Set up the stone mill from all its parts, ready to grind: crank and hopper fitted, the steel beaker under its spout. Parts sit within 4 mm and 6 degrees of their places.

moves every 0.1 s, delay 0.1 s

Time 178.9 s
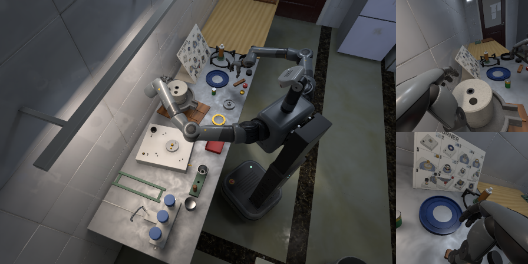C558 R574833597493599491452505588057t517510624i527584625m506583625r487540567e667756551 L452792514537591517507516401096t517534608i531374609m506373611r480373607e490760415

R528529517501492492500t500505500i499493500m500494500
R520528513501493494500t500503500i500499500m500498500r500500499
R513525508501495496500t500499500i500498500m500498500
R507520504501497497500t500503500i500496500m500496500
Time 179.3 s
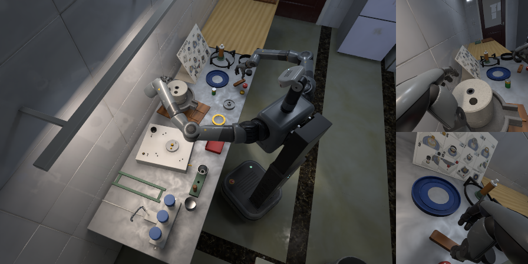C558 R583846604504600492444509582045t517516624i526578625m506577625r487540566e668760551 L452792514537591517507515401096t517534608i531374609m506373611r480373607e490760415

R503512502t500504500
Rt500506499
Rt500502500
Rt500501500
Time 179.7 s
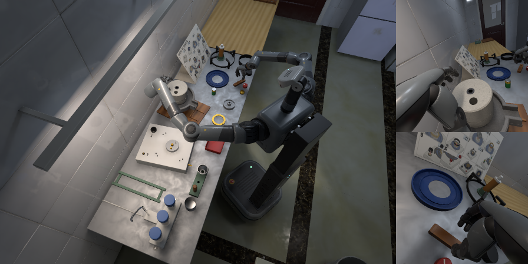C558 R584849604505600493443509582036t517521623i526573625m506573624r487540566e667762551 L452792514537591517507515401096t517534608i531374609m506373611r480373607e490760415

hold
R500503500
R500508500
R500514500501501500500
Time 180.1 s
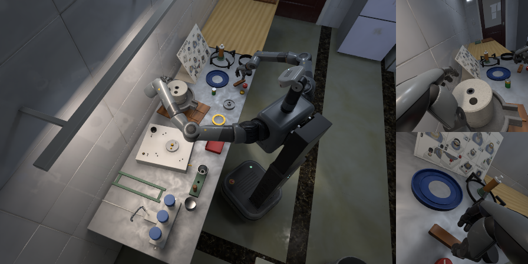C558 R584850604505600493443509582036t517520624i526573625m506573624r487540566e666762551 L452792514537591517507515401096t517534608i531374609m506373611r480373607e490760415

R501519501
R501521501
R500520500r500500501
R500516500
